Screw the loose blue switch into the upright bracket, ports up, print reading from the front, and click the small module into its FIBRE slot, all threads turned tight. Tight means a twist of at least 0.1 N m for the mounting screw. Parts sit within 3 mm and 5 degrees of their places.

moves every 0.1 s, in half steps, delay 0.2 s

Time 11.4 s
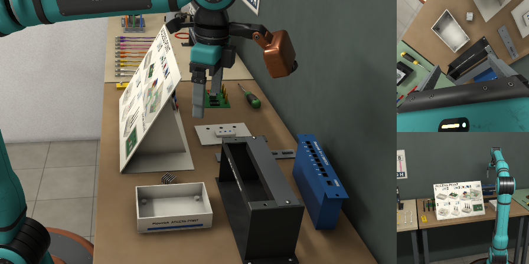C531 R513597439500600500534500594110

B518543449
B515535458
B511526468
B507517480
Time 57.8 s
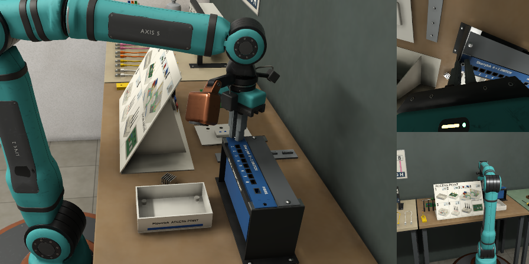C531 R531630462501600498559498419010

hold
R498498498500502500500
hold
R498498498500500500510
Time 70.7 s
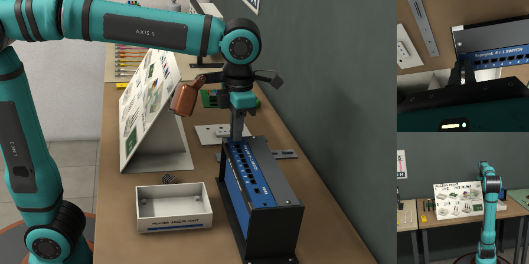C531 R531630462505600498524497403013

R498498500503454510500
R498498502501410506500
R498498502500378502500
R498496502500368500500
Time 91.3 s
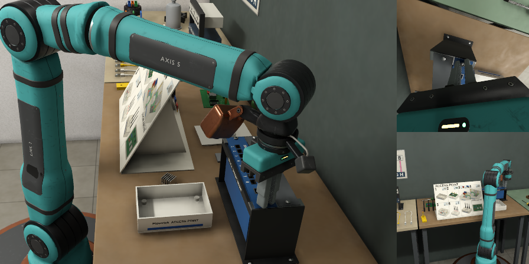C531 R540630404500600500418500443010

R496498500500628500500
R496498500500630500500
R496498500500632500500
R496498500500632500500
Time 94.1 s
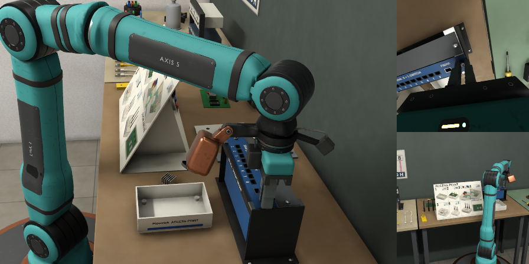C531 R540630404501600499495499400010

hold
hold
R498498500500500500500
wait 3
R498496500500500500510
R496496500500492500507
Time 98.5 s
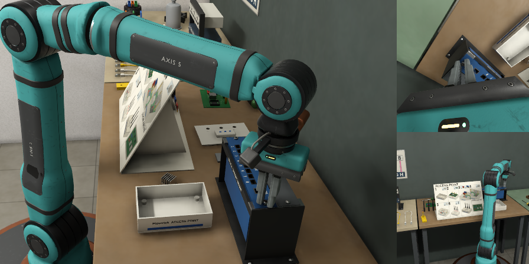C531 R540630404499600500415499553010

R498496500498632498500
R498496500498630500500
R498496500498630500500
R498496500500630500500
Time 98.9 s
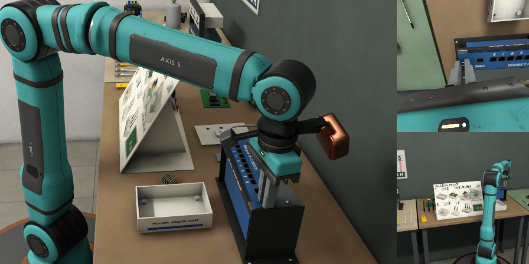C531 R540630404500600501478499598010

R498496500498630500500
R498496500498630500500
R498496500498630500500
R498496500498632500500
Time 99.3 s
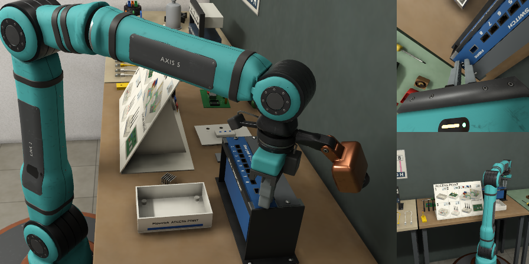C531 R540630404500600501553499585010

R498496500498632500500
R498496500500632500500
R498496500500630500500
R498496500500630500500
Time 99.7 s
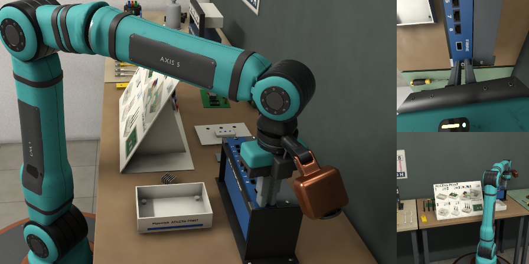C531 R540630404500600500598500522010

R498496500500630502500
R498496500500630502500
R498496500500632502500
R498496500500632500500
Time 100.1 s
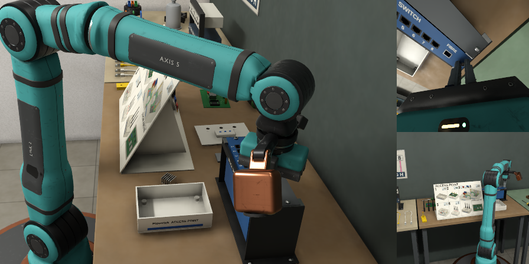C531 R540630404500600500579500439010

R498496500500632500500
R498496500500624500500
R498496500500586500500
R498496500500544500500
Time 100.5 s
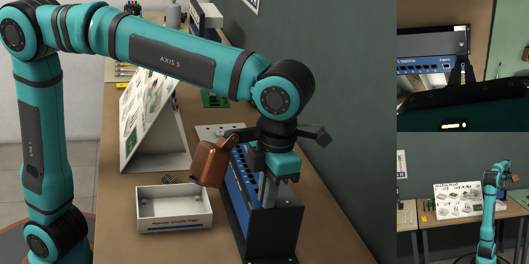C531 R540630404500600500522500402010

hold
hold
hold
R498496500500500500500
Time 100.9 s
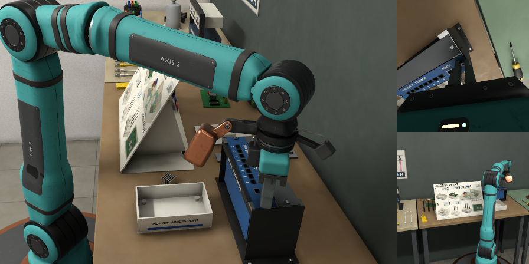C531 R540630404500600500484500401010

hold
R498496500500500500510
R498496500500500500507
R498496500500476500500
R498498502500432500500
R498498502500390500500
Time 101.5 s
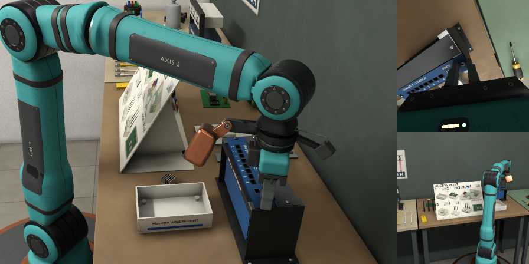C531 R540630403500600500484500401017

R498498502500368500500
R498498500500362500500
R498498500500362500500
R498498500500362500500
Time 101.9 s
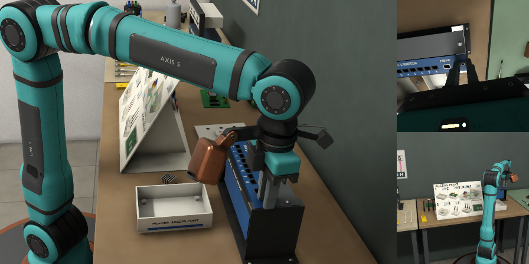C531 R540630404500600500535500406017

R498496502500362500500
R498496502500362498500
R498498502500362498500
R498498500500362498500
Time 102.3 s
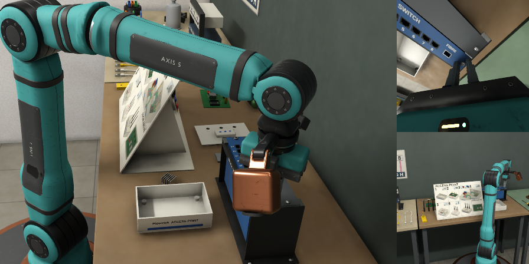C531 R540630403499600501593501463017

R498498500500362498500
R498498500500362498500
R498498500500362500500
R498498500500362500500
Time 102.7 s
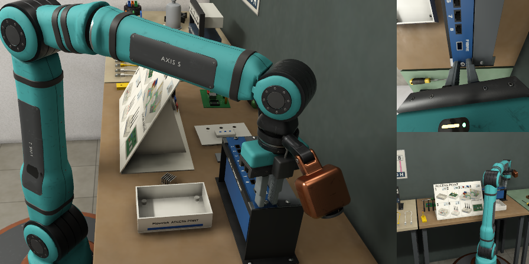C531 R540630404500600500590500543017

R498498500500362500500
R498498500500362500500
R496496502500362500500
R498498502502362500500
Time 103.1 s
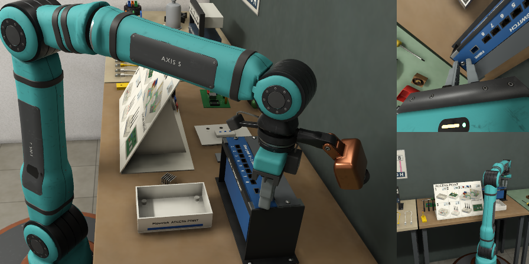C531 R540630403500600500529500596017

R498498500502364500500
R498498500502364500500
R498498500500362500500
R498496500500362500500
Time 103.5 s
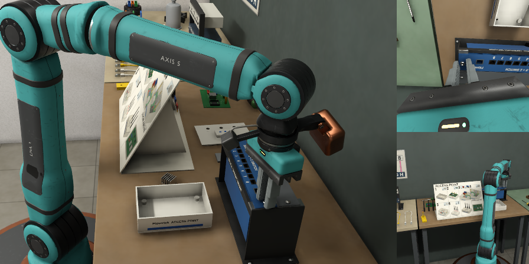C531 R540630404500600500441500581017

R498498500500362500500
R498498500500378500500
R498500502500408502500
R498498502500442502483
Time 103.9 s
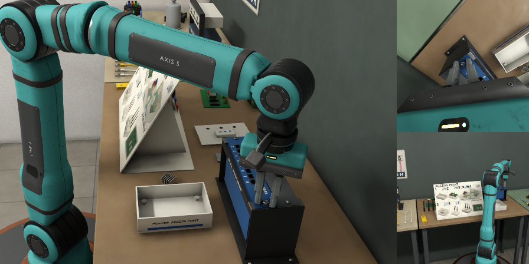C531 R540630403500600500402500522017

hold
R498498500500514500500
R498498500500564500500
R498498500500604500500
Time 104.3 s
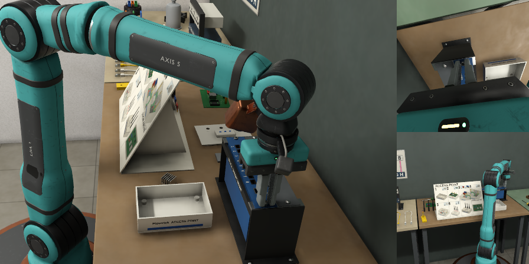C531 R540630404500600500402500478010

R498498500500626500500
R498498500500630498500
R498498500500632498500
R498498500500630498500
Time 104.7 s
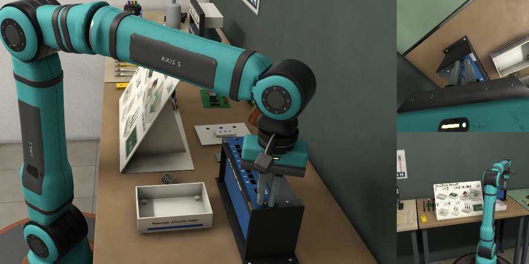C531 R540630404500600500404500527010

R498498500500630500500
R498498500500630500500
R498498500498632500500
R498498500498632500500
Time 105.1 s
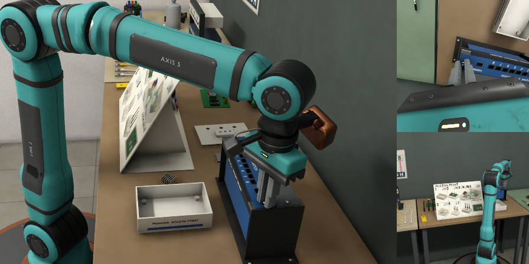C531 R540630404500600500451500587010

R498498500498630500500
R496498500498630500500
R496498500498630500500
R496498500498632500500
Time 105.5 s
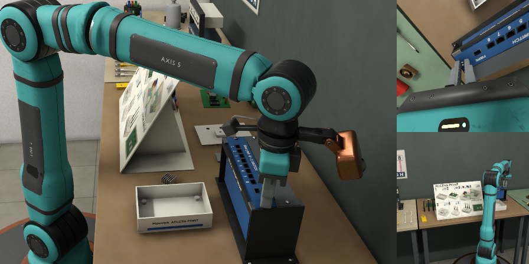C531 R540630404500600501536499593010

R498498500498632500500
R498498502498630500500
R498498502500630500500
R498498502500630500500
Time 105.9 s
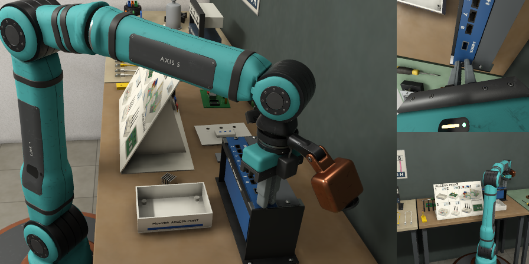C531 R540630403500600500587500549010

R498498502500632500500
R498498502500630502500
R498498502500630502500
R498498502502630500500
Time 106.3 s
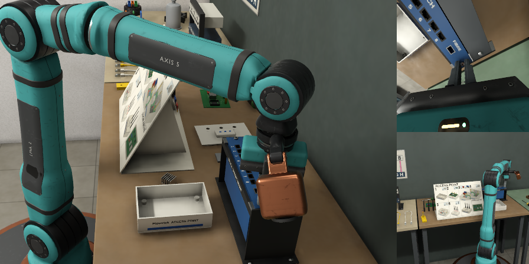C531 R540630403501600500596499474010

R498496502502632500500
R498496502502632500500
R498496502500630500500
R498496502500606500500
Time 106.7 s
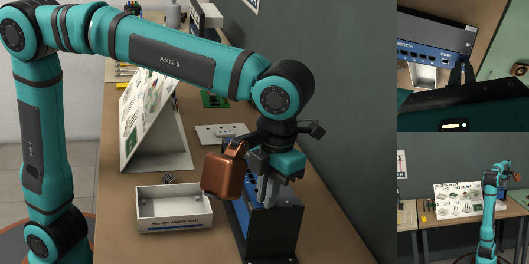C531 R540630403500600500541500409010

R498496500500566500500
hold
hold
hold
